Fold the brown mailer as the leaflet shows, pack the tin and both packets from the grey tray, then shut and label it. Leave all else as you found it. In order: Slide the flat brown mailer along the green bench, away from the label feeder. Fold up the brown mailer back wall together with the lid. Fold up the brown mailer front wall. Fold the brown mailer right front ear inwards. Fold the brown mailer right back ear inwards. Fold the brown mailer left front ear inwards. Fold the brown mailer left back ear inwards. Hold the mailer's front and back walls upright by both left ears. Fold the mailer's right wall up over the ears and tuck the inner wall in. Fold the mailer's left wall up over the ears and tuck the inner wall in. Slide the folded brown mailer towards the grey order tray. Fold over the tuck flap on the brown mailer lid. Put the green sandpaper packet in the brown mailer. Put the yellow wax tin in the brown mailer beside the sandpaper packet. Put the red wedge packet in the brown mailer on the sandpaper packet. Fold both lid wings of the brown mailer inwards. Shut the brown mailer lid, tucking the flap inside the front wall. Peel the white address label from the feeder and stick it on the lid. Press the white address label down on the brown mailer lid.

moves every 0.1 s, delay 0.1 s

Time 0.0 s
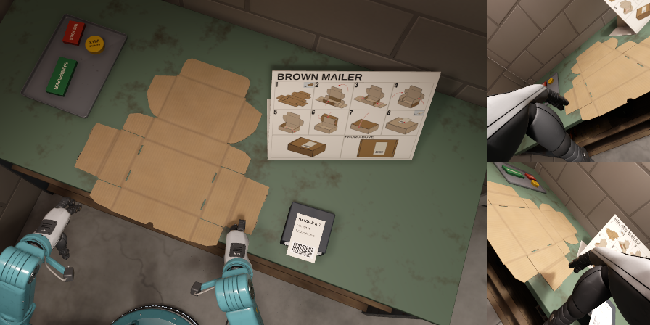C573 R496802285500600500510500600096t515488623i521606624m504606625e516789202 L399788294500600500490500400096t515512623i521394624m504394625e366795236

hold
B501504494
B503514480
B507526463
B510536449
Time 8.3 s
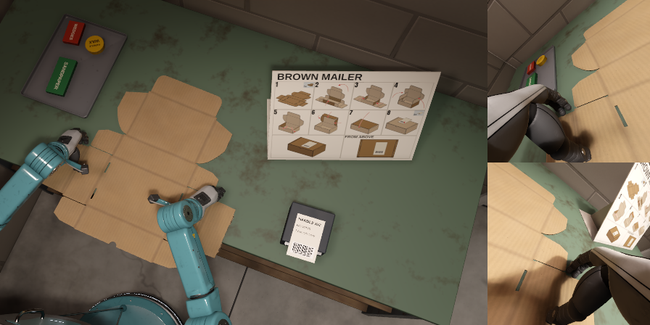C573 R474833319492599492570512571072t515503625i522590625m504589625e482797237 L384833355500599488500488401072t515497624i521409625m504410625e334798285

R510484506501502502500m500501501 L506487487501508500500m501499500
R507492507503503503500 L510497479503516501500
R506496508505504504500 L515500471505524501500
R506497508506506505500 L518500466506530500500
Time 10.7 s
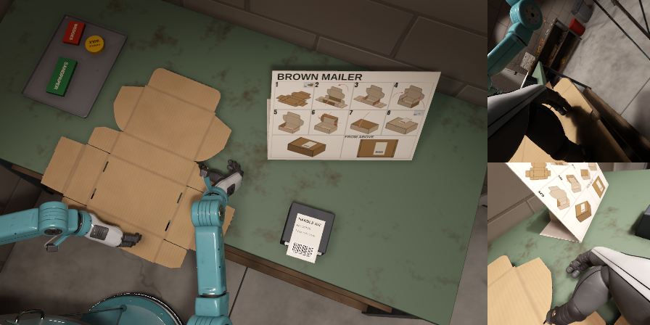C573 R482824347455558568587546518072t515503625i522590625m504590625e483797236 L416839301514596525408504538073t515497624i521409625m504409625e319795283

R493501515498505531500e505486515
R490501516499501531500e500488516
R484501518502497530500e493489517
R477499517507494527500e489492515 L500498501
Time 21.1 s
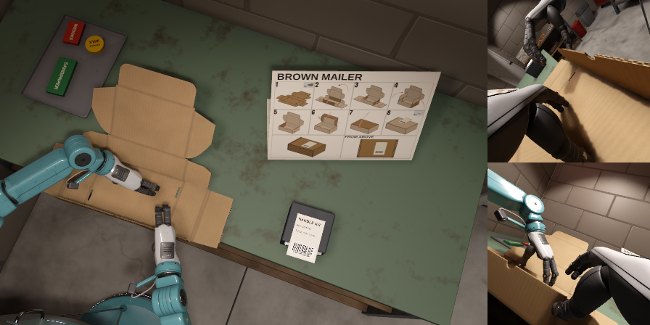C573 R445819302471576558515443581057t513514625i521585626m504586625e476809189 L425835335506599511408501539094t515508624i520398625m502399625e344783300

R501501491501498499500t502495500
Rt503495500
hold
hold
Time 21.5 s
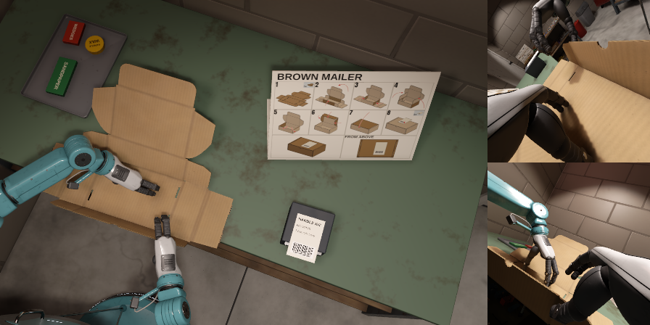C573 R446819297470575559511441580061t514509624i521585626m504586625e480807181 L425835335506599511408501539094t515508624i520398625m502399625e344783300

hold
hold
R501501500
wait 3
R512510500497503503500t500502500
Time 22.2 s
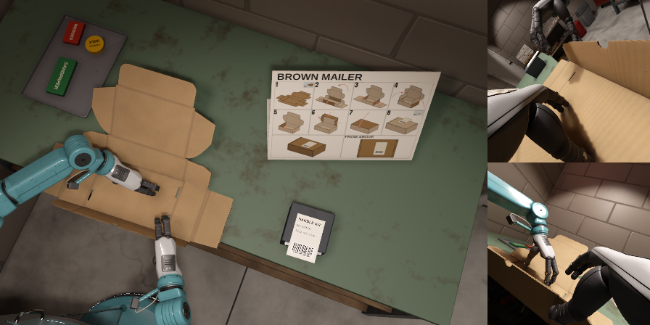C573 R446819297470575559511441580062t515508624i521585626m504586625e480807181 L425835335506599511408501539094t515508624i520398625m502399625e344783300

R524519499493506505500t500509500i500495500m500497500
R527521499491507506500t500503500i500498500m500498500
R523516500491506505500t500505500i500496500m500495500
R517510501491503504500i500495500m500495500
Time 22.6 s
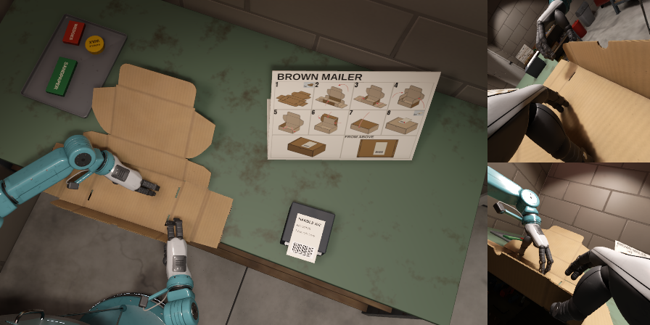C573 R453825296470578555520449583055t515514624i521582626m504584625e481806180 L425835335506599511408501539094t515508624i520398625m502399625e344783300

R513505505491501503500m500495500
R510500520491498504500t500505500m500498500
R508495535491496506500t501515498i500491499m500495499
R503494541492495506500t500502500i500497500m500499500
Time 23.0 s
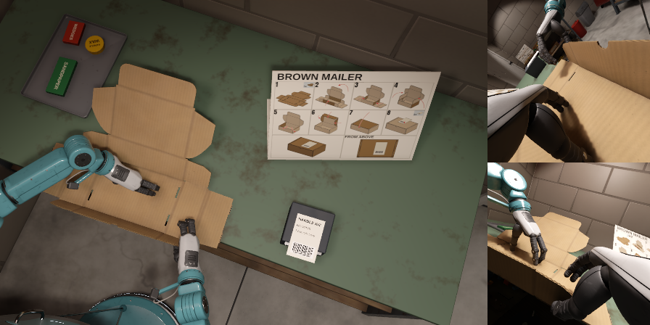C573 R459827299466582545524461589048t515516624i521578626m504579625e488804186 L425835335506599512408501539094t515508624i520398625m502399625e344783300

R496496539493496506500t500498500i500502500
R485497534496497507500t499493500e500498540
R476498527499498506500t500496500
R469501517500499504500t500498500i500501500
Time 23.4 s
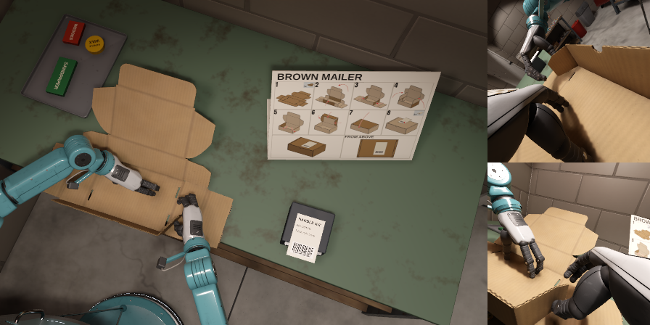C573 R457825314456583535522472594047t515516624i521577625m504578625e493802206 L425835335506599511408501539094t515508624i520398625m502399625e344783300

R465503508500500503500
R464507498501501502500t501501500
R467510491502501502500
R475511488
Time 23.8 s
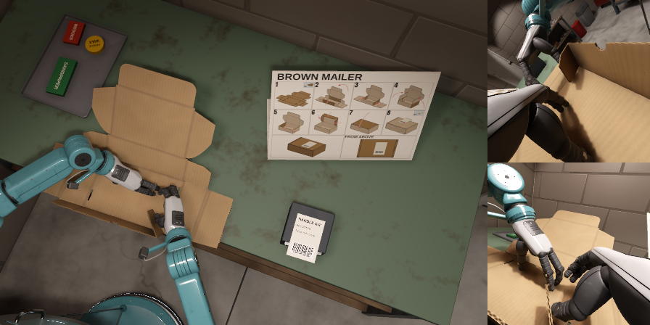C573 R443826318452580535522473594049t514514624i521578625m504578625e484806210 L425835335506599511408501539094t515508624i520398625m502399625e344783300

R484510490501501501500t501501501
R495505497500500500500
R507498506t501500501
R523492512499499499500t501500500
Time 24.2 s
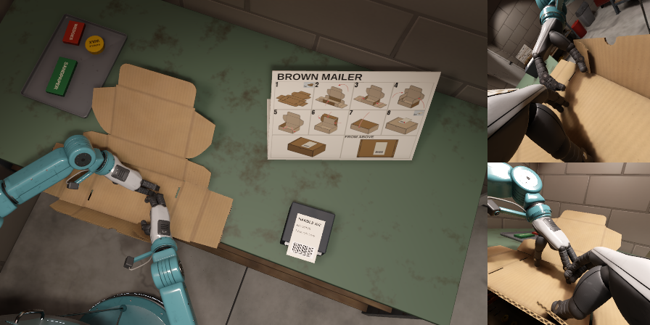C573 R435829314451579537524472593047t515516625i521578625m504578625e477809206 L425835335506599511408501539094t515508624i520398625m502399625e344783300

R536489512498499498500
R545491504499500498500
R547494497501502499500t500497500i500502500m500502500
R542494498500502503500i500503500
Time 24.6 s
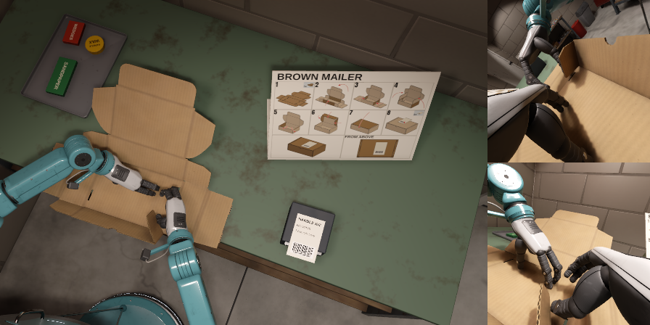C573 R448826317452581535522473594047t516516625i521578625m504578625e488805209 L425835335506599511408501539095t515508624i520398625m502399625e344783300

R537494503497502508500m500502500
R534494510493503515500t500496500i500504500m500504500
R532494514490505520500t500498500i500502500m500502500
R530495517489506523500t500494500i500505500m500505500
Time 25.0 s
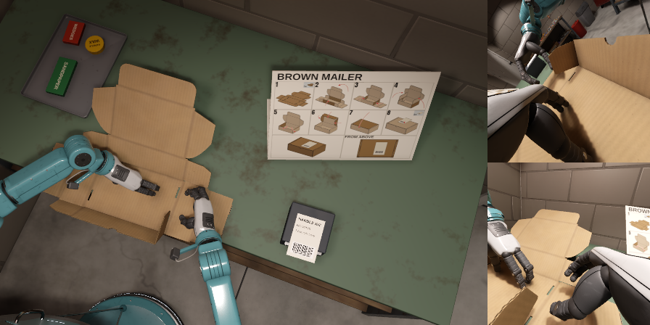C573 R464823318445576534528479594053t515513625i521581625m504581625e499798208 L425835335506599511408501539095t515508624i520398625m502399625e344783300

R526497518489506524500t500497500i500502500m500502500
R523501517490506524500t500494500i500506500m500506500
R520505515490506524500t500497500i500503500m500503500
R518509515490506524500t500494500i500506500m500507500
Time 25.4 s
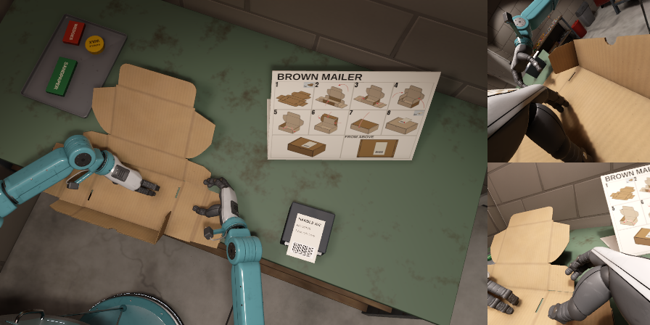C573 R475821324424559528539505592062t515508625i521585626m504585625e503793216 L425835335506599511408501539095t515508624i520398625m502399625e344783300

R516512515491505522500t500497500i500503500m500503500
R509516515493504516500t500494500i500505500m500506500
R500518515496502509500
R485518515498501503500m500503500
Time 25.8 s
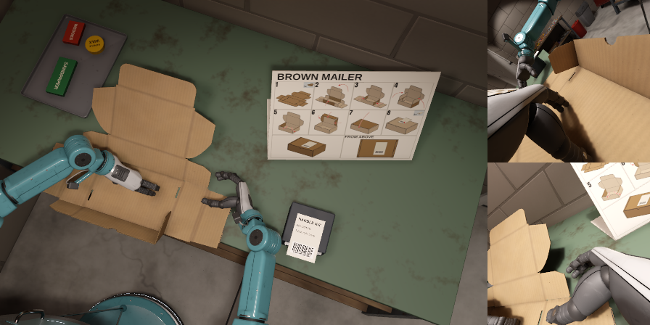C573 R481824330411536528539529587072t515503625i521591626m504591625e499793225 L425835335506599511408501539095t515508624i520398625m502399625e344783300

R474515513
R475506503502500498500
R481496489505498496500t500497500i500504500m500503500
R486489476508496494500
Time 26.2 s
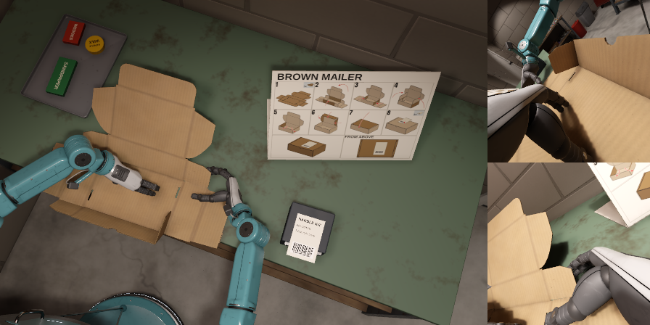C573 R472829334410534528539530587078t515500625i521593626m504593625e493795229 L425835335506599511408501539095t515508624i520398625m502399625e344783300

R485485469510495493500t500496500i500504500m500504500
R478485472510495493500i500503500m500503500
R471487480507496493500t500496500i500504500m500504500e505502477
R466490492503497493500i500503500m500504500
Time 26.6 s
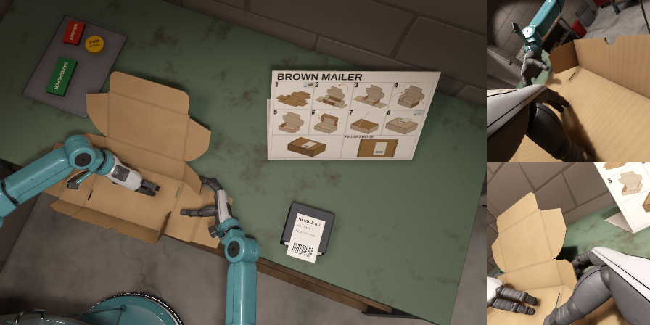C573 R465824323413540528536515592088t515496625i521600625m504597625e496799215 L425835335506599511408501539095t515508624i520398625m502399625e344783300

R464493501499497494500t500497499i500502500m500504500
R464497511496497493500t500497499i501502500m500503500
R467502519494497492500t500496499m500503500
R472510523494497491500t500496499i501501499m500504500
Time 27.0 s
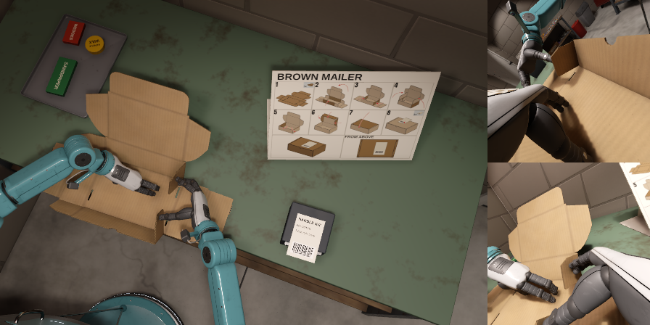C573 R451821322416549525534511593096t515492624i520605624m504602625e495799216 L425835335506599511408501539095t515508624i520398625m502399625e344783300

R478516523494497491500m500503500
R485517519494498493500
R492513513495500496500i500503499
R500502503498502500500i500503499
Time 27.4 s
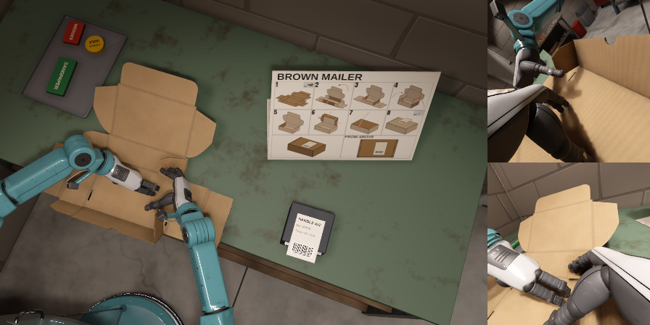C573 R441826330422560517532515594096t515488623i521602625m504605625e488798228 L425835335506599511408501539095t515508624i520398625m502399625e344783300

R507492494499503504500t500502501i499500500m500499500
R518483488500505509500t500504501i500498501
R528480484499507512500t500513503i500492502m500495500
R539485485498509513500t501527504i500483503m500490500
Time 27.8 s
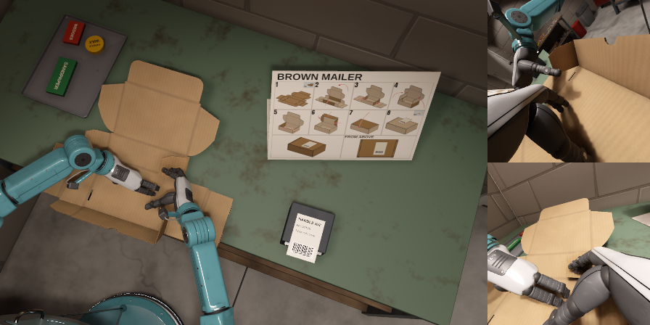C573 R444823329420556519535519592096t515490624i521602625m504603625e489799226 L425835335506599511408501539095t515508624i520398625m502399625e344783300

R543491488496509512500t501539502i499475502m500485500
R530496494497506508500t501528501i500482501
Rt500480497i501514497m500506500
Ri501521497
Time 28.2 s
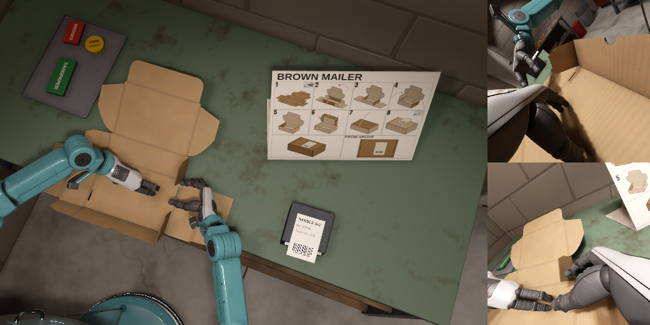C573 R459818324414544527542528586045t516525627i520579628m504590625e496798217 L425835335506599511408501539095t515508624i520398625m502399625e344783300

hold
hold
hold
hold
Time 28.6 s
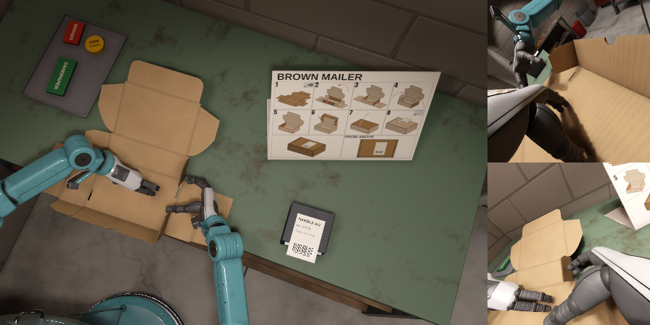C573 R459818324414544527542528586090t515495625i521599625m504600626e496798217 L425835335506599511408501539095t515508624i520398625m502399625e344783300

R505483496 L493503498499496503500
R510467491 L489492499499492503500t501496501i501505501m502503501
R508467491 L487479500499494502500t501493502i500508502m502506501
R501479494500499498500t500501500i500497500m500498500 L488468501t500486502i500510502m501508500
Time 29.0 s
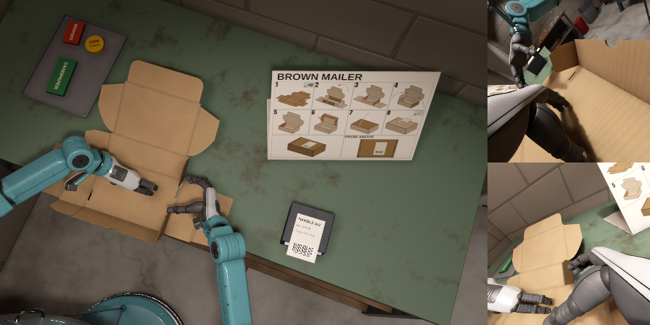C573 R461811322414544527542528586091t515494625i521599625m504600625e499796216 L422834334503599511406499533092t515506624i521400625m503399625e341783300

R491492500500497492500t500503500m500497500 L486465502t501475502i499516502m500510500
R482500504499495485500i500495500m500495500 L483466502500500500500t500501499i500500499m500503500
R472504507498493477500t500503500m500496500 L481470501t500507498i500496498
R465506508498492472500t500503500i500495500m500495500 L480475500499499500500t499511498i501494498m500501500
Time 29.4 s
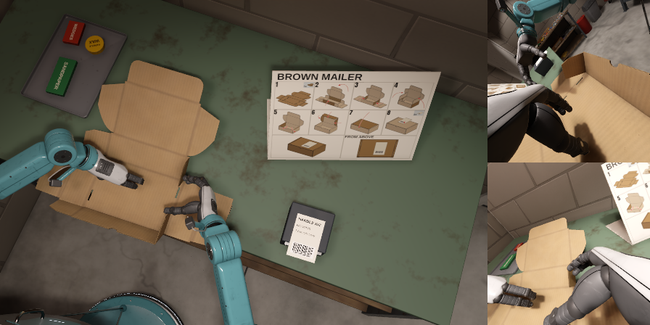C573 R458806321419553524542524588085t515496625i521596625m504597625e500794218 L416820335503599511405499531062t516488627i521413627m504409625e334779302

R462508509499492471500m500496500 L478483498498495498500t500503499i500501499m500502500
R461509509499493472500t500502499i500495500m500495500 L475489494498490494500t500494501i500505501m500504500
R457512510499493472500t500502499m500496500 L472494488497483489500t501479500i500514501m500508500
R455515511499492473500t500503500i500496500m500495500 L470495483495477486500t500498500i500504500m500504500
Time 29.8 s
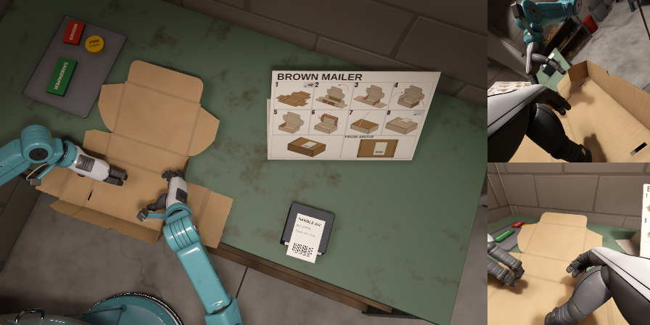C573 R444811324445582515539509592077t515500625i521591625m504592625e494792232 L407812334506599510403503524074t515497625i521409625m504409626e323778301

R461517509499493477500t500505500i500497500 L470496481494473483500t500503499
R471519507499495482500t500506500i500497500m500497500e475495523 L471496480494471482500t500503499i500499499m500502500
R483524504500498489500e484500510 L472497479494470482500t500491499i500506500m500505500
R493529502500499495500t500501500 L473498479494471482500t500499500i500503500m500503500
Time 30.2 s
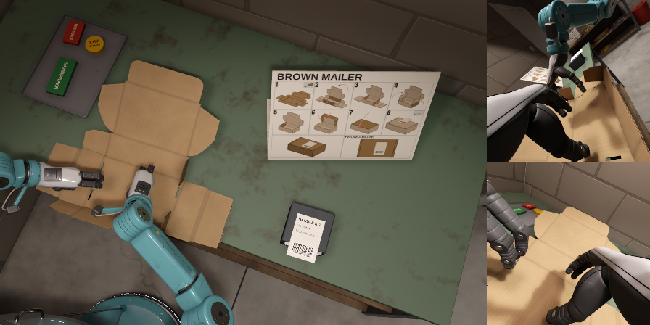C573 R428819328476597510531498595066t515505624i521586625m505587625e479790246 L394810325528596509406529481062t516491625i521415625m504415626e294780280

R498533499t500506500i500495500m500497499 L475499480494472483500t500498500i500503500m500502500e462492451
R500534499t500502500i500499500m500499500 L476500481494473483500m500502500e471497449
R500530500i500501500 L476502482494473483500t500496500i500503500e483510439
R500524500 L474506484494473483500t500500499i500501500e499525422
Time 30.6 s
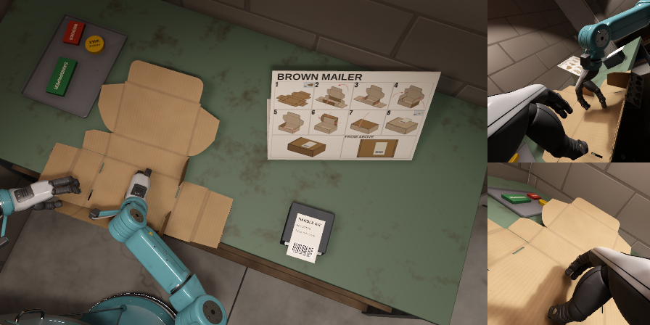C573 R427831328478597509530498595060t515509624i521583625m505585625e477793244 L385808318544588516428545448055t515488625i521419626m504418626e283778264

R500515499 L471513487494472483500t500499500i500501500
R500516498m500503501 L471524490493471484500t500491499i500506499m500504499
L480532497495478488500t500497500i500502500m500503500
Rm499504501 L492535506497488494500t500492499i500506499m500504499
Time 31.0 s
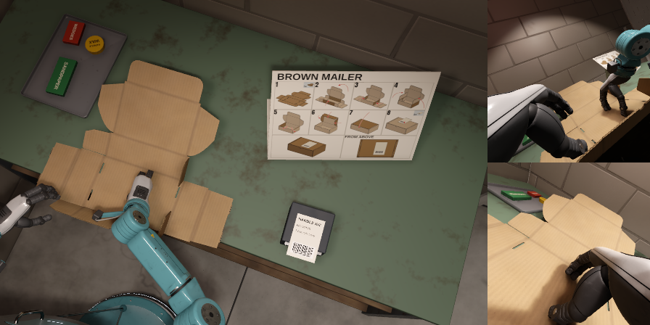C573 R427834329478597510530497595061t516508624i521585625m504583624e477794243 L375812312557577529467554422050t515485624i521421625m504420625e288789230

Rt499499501 L502534518t500503500i500498500m500501500
Rm499505502 L508531528
L512517534496501501500
L514500536491503501500
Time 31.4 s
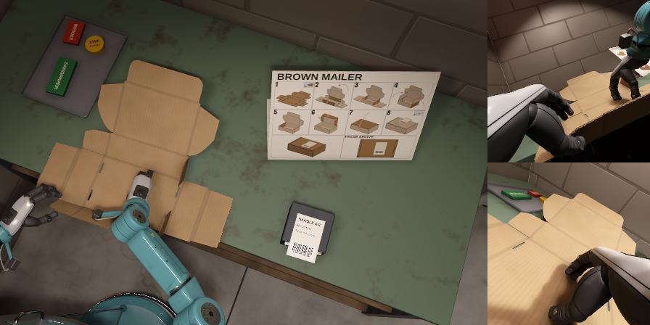C573 R427834329478597510530497595061t515508624i521586625m504584624e477794244 L374825319558575533478553418045t515482624i521423625m504423625e296796227

Rm500506502 L517491534489505500500
L521491530489505499500t500499500
Rm500507502 L528493521491503497500
L533495511494502496500t500497500
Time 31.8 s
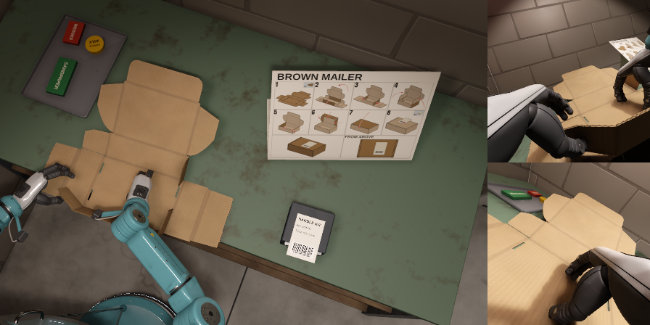C573 R427834329478597510530497595061t515509625i521586625m504584624e477794244 L381824331559578520473542413049t515486624i521422625m504423625e297797248

Rt500498500 L535498500497501496500
Rm500508503 L535501492498501497500t501496500
L531506484499500498500
L525511478500499498500
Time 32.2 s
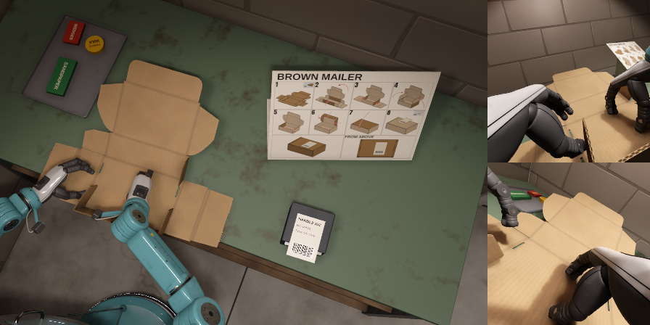C573 R427834329478597510530497595061t515509625i521586625m504584625e477794244 L395823332563576513473538411047t514484624i521422625m504423625e307803253

R500517497m500509502 L517513476500499498500
Rm500510502 L510514479500499498500
Rt500497500 L505511487t501501500
Rm500510502 Lt501502500
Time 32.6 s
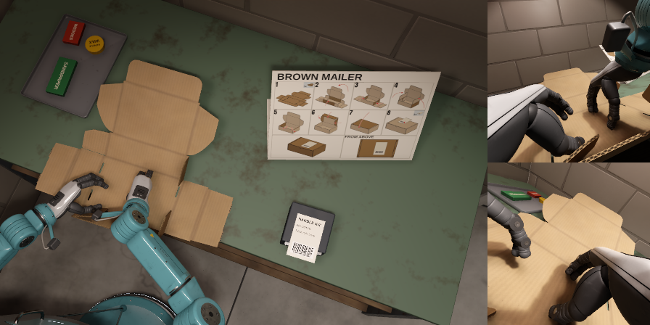C573 R427834329478597511530496595061t515509624i521586625m504584625e477794243 L403827322565574514475539411044t515482624i521422625m504423625e315808243

L500502500500500500500
Lt501503501
Rt501496500m500511502 Lt501504501
L500501502
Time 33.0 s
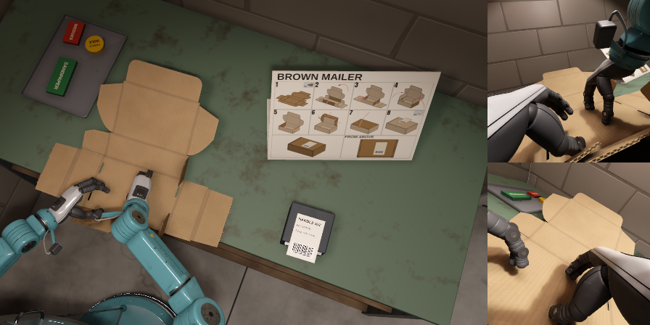C573 R427834329478597511530496595061t515509624i521586625m504584625e477794243 L404828321566574515476539411045t515482624i521422625m504423625e315808241

Lt501503500
Rm500512502
Rt501495500 L500500504
L499498507
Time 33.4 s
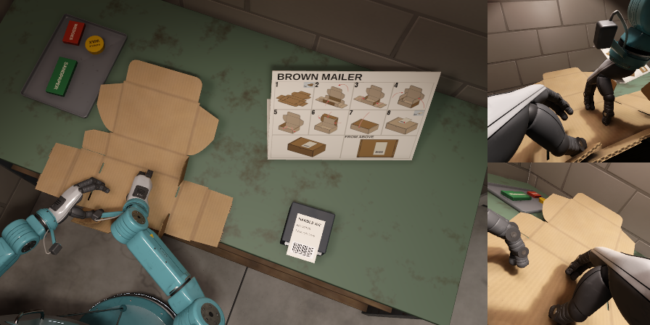C573 R427834329479597511530496595061t515509624i521586625m504584625e477794243 L404828321566574515476539411047t516484625i521422625m504423625e315808241

Rm499513501 L492492517499501501500t500502500
L483487529499501503500
L471487531t499500499
Rt501494501m499511502 L462491525501499501500t499501499i500499500m500498500
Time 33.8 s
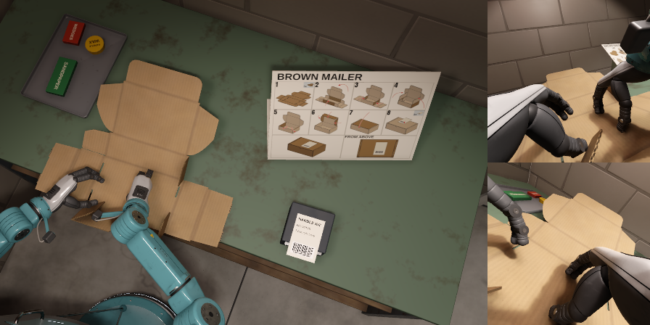C573 R427834329478597511530496595062t515509624i521586625m504587625e477794243 L399824329564576514474538411049t516486625i521422625m504423625e312806249

L463493523500498500500t499501500i500498500m500497500
Rm499510502 L471494526495498498500t499501500m500498500
L479494532486497494500t500503500i500496500m500496500
Rt501493500 L483494537477495491500t500501500i500499500m500499500
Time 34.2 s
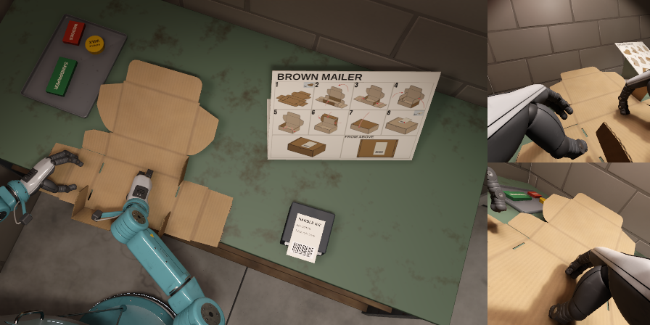C573 R427834329478597511530496595063t515509625i521586625m504588626e477794243 L385821339565575512477534409052t515487624i521420625m504420625e299797257

Rt501502500i500497500m500501500 L487495539472493490500t500505500i500495500m500495500
Rt501508500i500493500m500497500 L490496539470493489500t500501500i500499500m500499500
Rt501514499i500490500m500495500 L493499537470494488500t500506500i500494500m500494500
Rt501512499i500494500m500494500 L496503536471494487500t500501500i500499500m500499500
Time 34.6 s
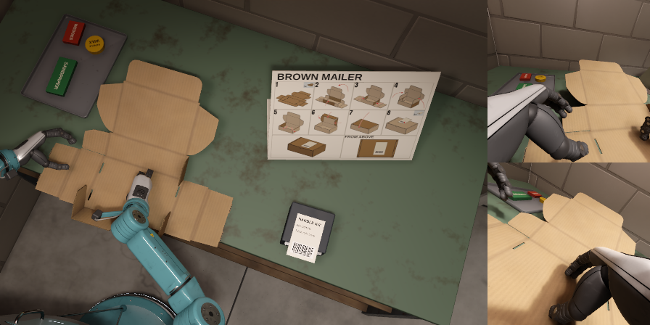C573 R427834329478597510530497595060t515510625i521581625m504588625e477794243 L379818354576564490488498401058t515490624i521417625m504417625e299790272

Rt501508500i499500500 L499507535471494488500t500506500i500494500m500494500
Rt501505500i500504500m500495500 L500511534471494489500t500501500i500499500m500499500
Rt500504500i500505500 L501514528476494491500t500506500i500494500m500494500
Rt500503500i500504500m500496500 L502517520483495494500t500506500i500494500m500494500
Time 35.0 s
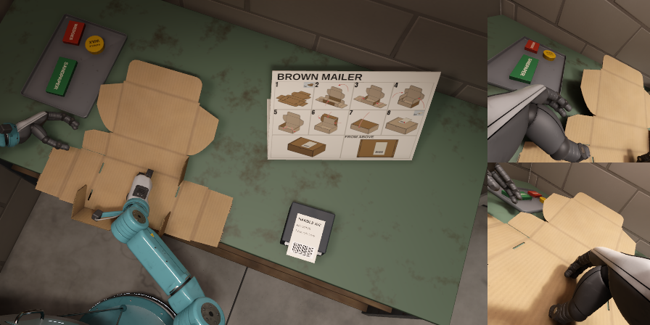C573 R427834329478597510530497595060t515509624i521580625m504588625e477794243 L379820367587541474492459409067t515494624i521412625m504412625e311788287

Rt500502500i500503500 L510519510490497497500
Ri500502500 L523521502
Rt500501500i500502500m500497501 L525516494500500500500
L518506488502500500500
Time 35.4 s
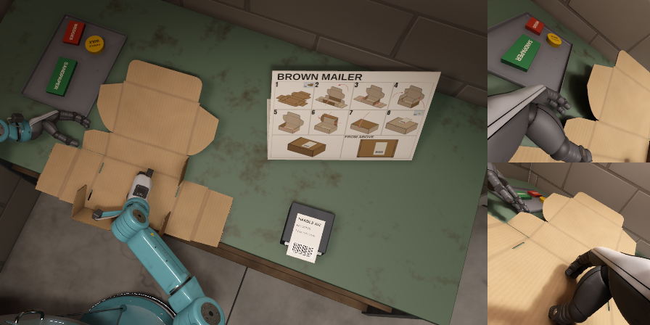C573 R427834329478597510530497595062t515508624i521583625m505587624e477794244 L386827369590534472492449414078t515500624i521407625m504407625e321787293

L505497479506501500500t500502500i500498500m500498500
Rm499498501 L495491469509503500500t500501500i500499500m500499500
L492488464511505500500t500503500i500497500m500497500
L496486464511505500500t500501500i500500501m500499500
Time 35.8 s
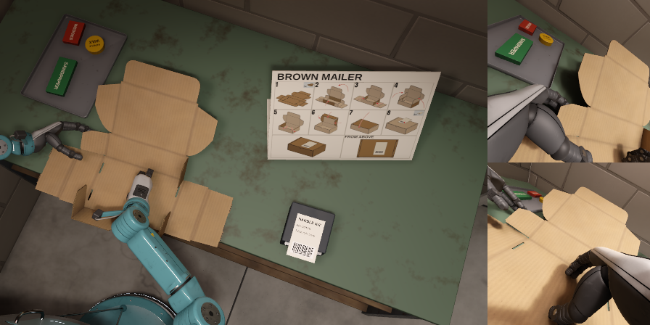C573 R427834329478597510530497595063t515508624i521584625m505587624e477794244 L387825359589537473490458410081t515501624i521404625m504406625e315792285

L506484468510505501500t500504500i500496500m500495500
L516485472509504502500t500501500i500500501m500499500
L526488478506504503500t500505500i500496500m500495500
Rt500501501 L533493484503503505500t500501500i500499500m500499500
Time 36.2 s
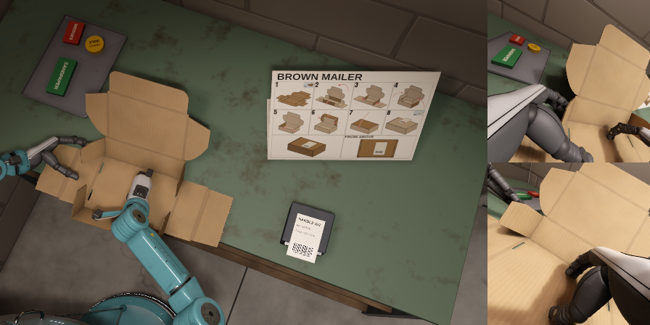C573 R427834329478597510530497595063t515508624i521584625m504587624e477794244 L390819346586543474486470406089t515504624i521399625m504402625e305793275

L537499491501503508500t500505499i501496499m500494500
Ri500501500 L537506495501504510500t500501500i501500500m500498500
L534513499501504510500t500505499i501496499m500494500
L528519502500503509500
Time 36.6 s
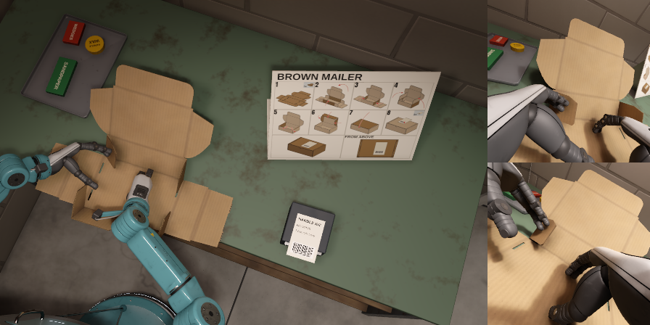C573 R427834329478597510530497595063t515508624i521585625m504587625e477794244 L405819341579554471485471405096t515508624i521396625m504398625e312794279

L521519503500502508500i500498499m500497500
L513515503500501506500i500501500
Rt500501500i500499500 L502503503498499501500m500499500
L492491503496497497500t500498501i500504502m500501500
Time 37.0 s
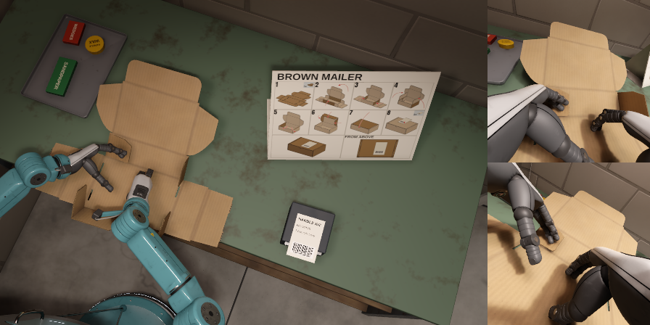C573 R427834329478597510530497595063t515508624i521585625m504587625e477794244 L412825342573561469486470406096t515511623i521394624m504396625e321796283

L480482505494494494500m500502500
L471479507492492492500t500496501i500505501m500501500
L463484513490491492500t500498501i500503501
Ri500501500 L458490519489490492500t500490502i500508501m500504500
